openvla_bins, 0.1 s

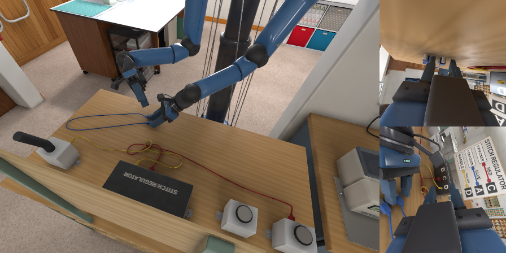R -181 -99 687, 43 84 -34, -8 -34 -94, 36. L -165 -25 804, -78 48 40, 16 77 -62, 36. Base. Camera 632, 6 -64 -77

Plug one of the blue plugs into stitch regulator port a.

128 128 128 128 128 128 97 128 128 128 128 128 128 0 128 128 128
